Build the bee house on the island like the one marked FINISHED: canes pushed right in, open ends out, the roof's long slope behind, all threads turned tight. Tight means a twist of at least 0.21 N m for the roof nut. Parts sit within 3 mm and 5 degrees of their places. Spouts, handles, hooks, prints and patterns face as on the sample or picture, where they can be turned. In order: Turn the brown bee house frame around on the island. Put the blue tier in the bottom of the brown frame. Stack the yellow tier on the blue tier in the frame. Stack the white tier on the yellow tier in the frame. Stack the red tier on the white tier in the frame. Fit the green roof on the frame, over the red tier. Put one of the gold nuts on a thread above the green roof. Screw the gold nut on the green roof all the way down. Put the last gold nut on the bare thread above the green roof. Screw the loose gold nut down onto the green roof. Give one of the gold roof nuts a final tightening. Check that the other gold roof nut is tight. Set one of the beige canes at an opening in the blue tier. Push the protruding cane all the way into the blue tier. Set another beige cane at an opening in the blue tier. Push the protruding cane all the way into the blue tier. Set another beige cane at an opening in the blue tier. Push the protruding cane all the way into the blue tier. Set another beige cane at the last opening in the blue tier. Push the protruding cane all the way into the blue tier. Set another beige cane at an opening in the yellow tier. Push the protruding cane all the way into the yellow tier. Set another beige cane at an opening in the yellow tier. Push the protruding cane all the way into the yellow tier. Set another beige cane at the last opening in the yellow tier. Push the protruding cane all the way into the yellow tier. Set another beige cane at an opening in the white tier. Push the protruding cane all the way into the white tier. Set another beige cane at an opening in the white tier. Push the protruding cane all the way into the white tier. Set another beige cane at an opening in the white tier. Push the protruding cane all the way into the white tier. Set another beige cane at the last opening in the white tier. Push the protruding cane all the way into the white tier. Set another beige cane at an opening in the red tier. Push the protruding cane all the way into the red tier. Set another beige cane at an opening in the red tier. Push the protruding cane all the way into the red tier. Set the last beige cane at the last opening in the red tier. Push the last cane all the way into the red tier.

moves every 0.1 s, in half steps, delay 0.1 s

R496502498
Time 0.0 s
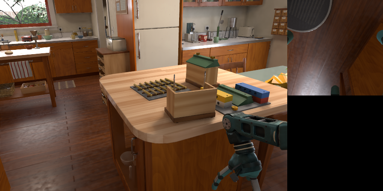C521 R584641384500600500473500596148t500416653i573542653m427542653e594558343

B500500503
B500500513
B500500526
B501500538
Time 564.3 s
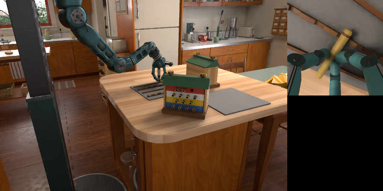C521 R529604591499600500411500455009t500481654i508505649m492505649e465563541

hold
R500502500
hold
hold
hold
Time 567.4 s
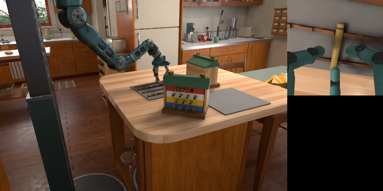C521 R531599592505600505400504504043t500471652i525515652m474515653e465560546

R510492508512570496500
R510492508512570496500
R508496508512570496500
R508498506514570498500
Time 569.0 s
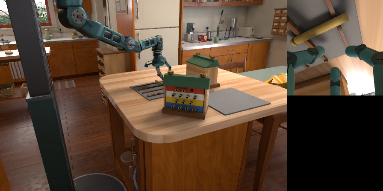C521 R539597598534592518551466579043t500471652i525515652m474515653e480535557

R504494502520568506500
R500496500520568510500
R494498496518568512500
R490500492514568514500
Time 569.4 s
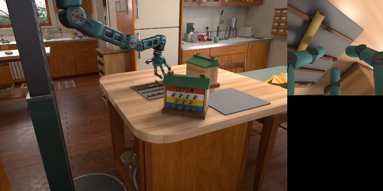C521 R539596598536592513584462538043t500471652i525515652m474515653e482534555

R484500490510568516500
R480502488506568516500
R476506484502570516500
R476508484500570516500
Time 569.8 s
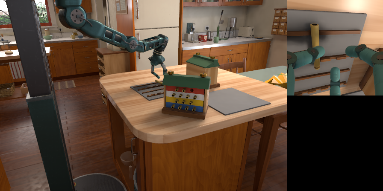C521 R535597595528596500595472488043t500471652i525515652m474515653e483537553

R474508484500566514500
R478510486498556508500
R482510488498542504500
R490508494500526502500
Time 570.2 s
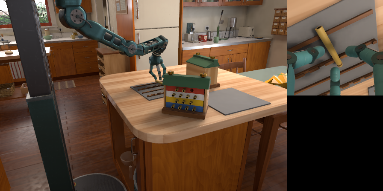C521 R530599592519598489584478450043t500471652i525515652m474515653e481542550

R494506496500512502500
R498504498
hold
hold
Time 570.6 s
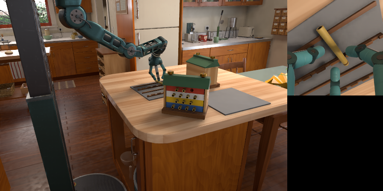C521 R529600592518598488581479446043t500471652i525515652m474515653e480544549

hold
R500516500t500504500i496498500m505497500
R500532500
R500532500t500504500i496498500
R500522500t500501500i499499500m502499499
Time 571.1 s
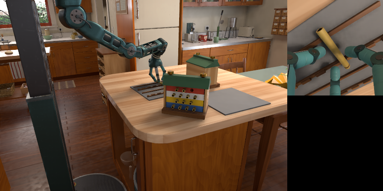C521 R529604591518598488581479446035t500474652i523513652m478513653e480544549

R500510500t500507498i491495497m509495496
Rt500501500i499499500m501499500
R500500500t500504499i494497498m506497498
Rt500510496i488493494m512493494
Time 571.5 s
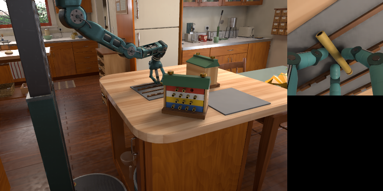C521 R529606592518598488581479446026t500478651i518510651m483510651e480544549

Rt500500501i500500501m500500501
Rt500502499i497498499m503498499
R498500500t500505498i491495496m506496497
Rt500509496i487492493m511494494
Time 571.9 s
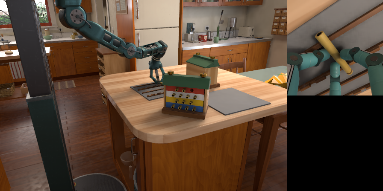C521 R529606592518598488581479446019t500481651i516509651m487508650e480544549

R498500498t500506498i490494495m507496496
Rt500505498i489493495m508496496
R500500500t500505498i488493494
hold
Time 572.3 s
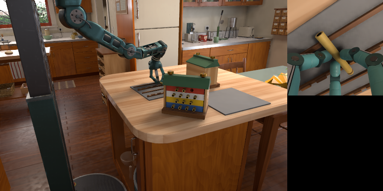C521 R529606591518598488581479446014t500485649i516509651m490506649e480544549

Rm507496496
hold
hold
R500496500
R500492500
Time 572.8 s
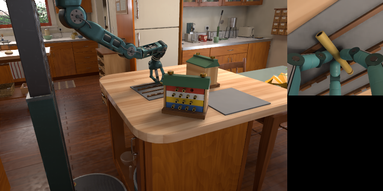C521 R529606591518598488581479446013t500486649i516509651m490506649e480544549

R500488500
R500486500
R500480498
R500476496500498498500
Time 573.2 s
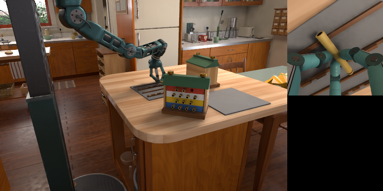C521 R529603591518598488581479446013t500486649i516509651m490506649e480544549

R502474488504496488500
R504476478508492478500
R502490458512486468500i487492493m508495495
R501502444514480460500t500505498i486492493
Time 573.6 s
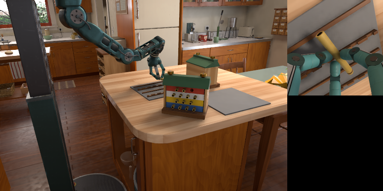C521 R530598587533594496581469450013t500486649i516509651m490506649e473555543

R495508424512472454500
R487504400507464448500
R479498384499460446500
R473492376491460450500
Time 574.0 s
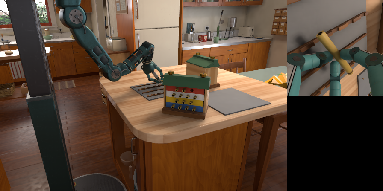C521 R528599567563576513575443467012t500487649i516509651m490506649e454575524

R469488374480460456500
R471488376474462464500
R471488376468466470500
R473488374464468474500
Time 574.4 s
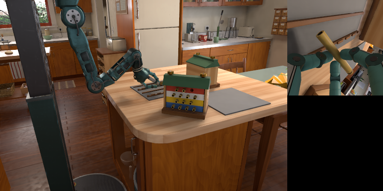C521 R521596540577559523561421499012t500487649i516509651m490506649e434581509

R471486374462468480500
R471488376458468486500
R471488376454468492500
R471490374452468495500
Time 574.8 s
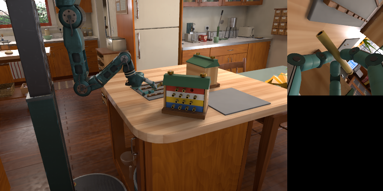C521 R515593513578558526547420537012t500487649i516509651m490506649e423582506

R477490374452466501500
R485488372452464507500
R505484372452462513500
R527482374456462520500
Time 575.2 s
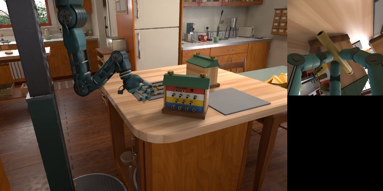C521 R511591486567570524534441574012t500487649i516509651m490506649e430582503

R553478381462464524500
R577476393468466526500
R595472407472468526500
R607468421476468528500
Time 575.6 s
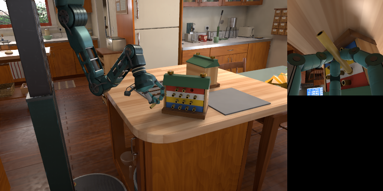C521 R524587463547586521520466592012t500487649i516509651m490506649e456574490

R613466441480464532500
R614466465482462534500
R604468493484462532500
R584474519488468526500
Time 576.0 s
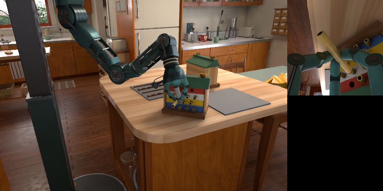C521 R546581454518597519499481598012t500487649i516509651m490506649e482554482

R558482531492478518500
R532488526496488508500
R512494514
R504498506
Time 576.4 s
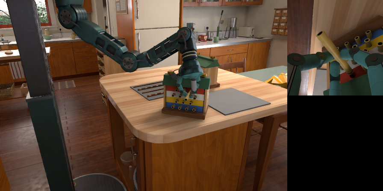C521 R554579459507598516490484598012t500487649i516509651m490506649e490546485

hold
hold
hold
hold
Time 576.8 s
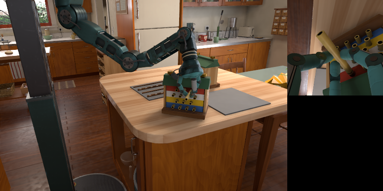C521 R554579459508598517490484598012t500487649i516509651m490506649e490546485

R502502504500498500500
R504502508500496500500
R506502514
R508500518
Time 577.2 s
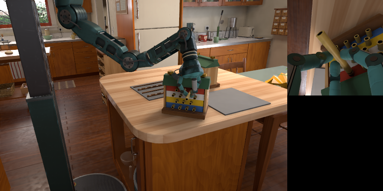C521 R555579461508598517488484598012t500487649i516509651m490506649e490546486

R508500520
R508500518
hold
R502498508
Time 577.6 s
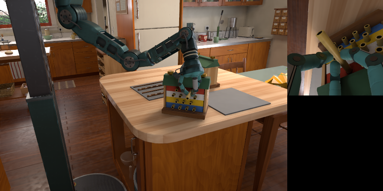C521 R556579463508598517488484598012t500487649i516509651m491505649e491546487

hold
hold
R502500504
Rt500499500i491495495m503498498
Rt500492502i499500499m494503502
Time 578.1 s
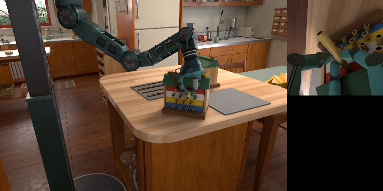C521 R556579464508598516488484598012t500487649i516509651m491505649e491545488

R500500502t500487504i505503501m488507504
Rt500487504i506504502m486508504
Ri507504502
R502500502t500497501i504502501m489506503
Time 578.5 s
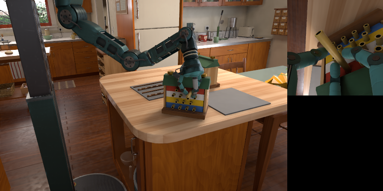C521 R556579464508598517488484598030t500474653i521512653m484509651e491546487

Ri501501500m489506503
Rt500501500m489506503
R502500502m489507502
R500502496502500500500m488507503
R488508470514498494500m489507502
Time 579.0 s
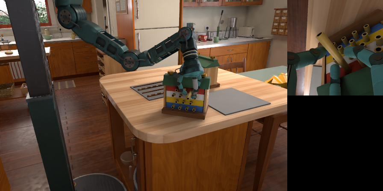C521 R555579463508598517489484598034t500474653i523513653m479512652e491546487

R475514442528498488500
R463518420536500484500m499500500
R461516414538500484500m506497499
R463514432530498486500m507496499
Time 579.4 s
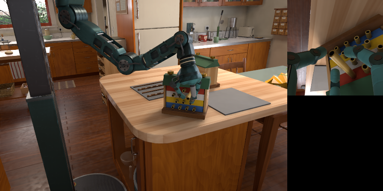C521 R550582451516591537486465592041t500474653i523513653m471517654e483547472

R468508458520498490500
R472504490510500496500
R478500510
R486500510
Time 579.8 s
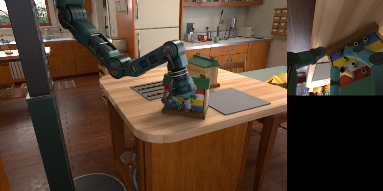C521 R544583444521584549483454587036t500474653i523513653m477513653e478550467

R496500502
hold
hold
hold
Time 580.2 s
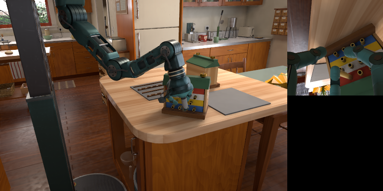C521 R542583444521585549483454587036t500474653i523513653m477513653e478550467

hold
R500500502
R500500502
hold
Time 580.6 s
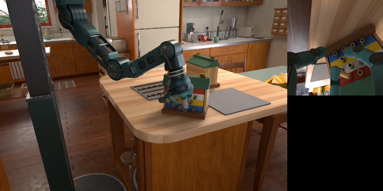C521 R543583445521585549483454587036t500474653i523513653m477513653e478550467

hold
R506500508
R512498518
R516494524
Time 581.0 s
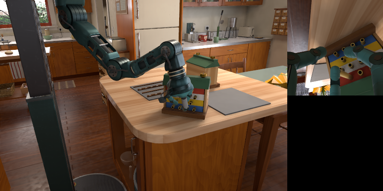C521 R543583446521585549483454587036t500474653i523513653m477513653e478550468

R516492530
R519496548
R525500562m494503502
R529500570m492504503
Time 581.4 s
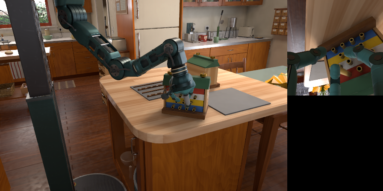C521 R547582452521585549483454587031t500474653i523513653m484510650e480551472

R529500570m490506504
R523502554m489506504
R516502536m488507504
Rm488507504
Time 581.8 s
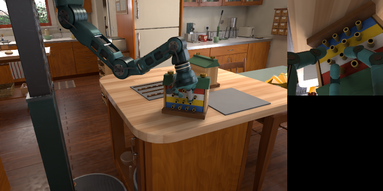C521 R552582464521585549483454587033t500474653i523513653m482511651e482552478

R502500506
R498498488m488507504
R496498472m488507503
R498498466
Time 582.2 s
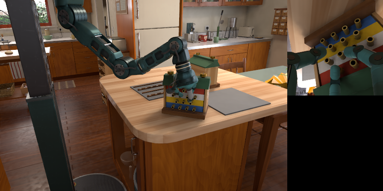C521 R551582463521585549483454587039t500474653i523513653m474515654e482551476

R498498472m502499499
R498498484m507496498
Rm508495498
hold
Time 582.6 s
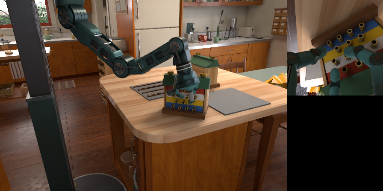C521 R551582458520585549483454587039t500474653i523513653m473515654e482550474

hold
R496500490t500495500i504502500m497502500
R490498474t500489500i509505500m492505500
R480492454t500484500i513508500m487508500
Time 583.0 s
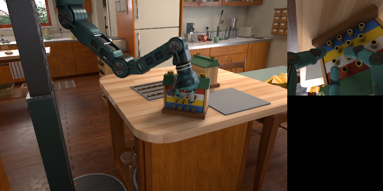C521 R551582456520585549483454587040t500472653i524514653m476514653e482549473

R473484438t500482500i516509500m484509500
R471474430t500482499i517510499m483510499
R471468434t500483499i516509499m484509499
R479472450
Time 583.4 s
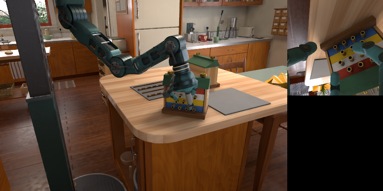C521 R545577443521585549483454587081t500450653i542524653m458524653e480545464

R486484470
R494492486i503502500
hold
hold
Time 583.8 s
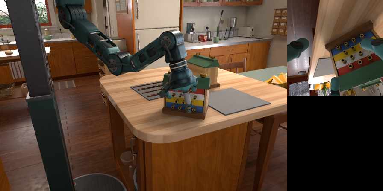C521 R542574437521585549483454587099t500442652i550529652m450529652e480543462

hold
hold
hold
hold
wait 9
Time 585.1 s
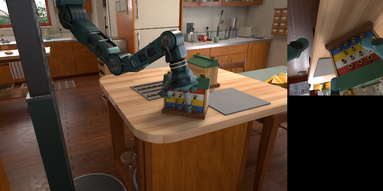C521 R543574437521585549483454587100t500442652i550529652m450529652e480543462

done
